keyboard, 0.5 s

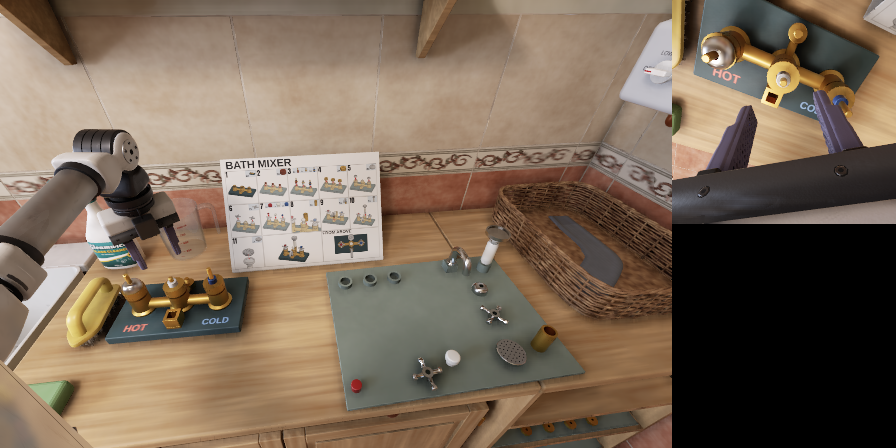R -356 409 434, -2 100 3, 75 0 67, 54. Base. Head 28 37. Camera 1474, 0 61 80, 100 0 0

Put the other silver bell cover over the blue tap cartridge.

> d119 r5 w10 i2 e2 j1 x1
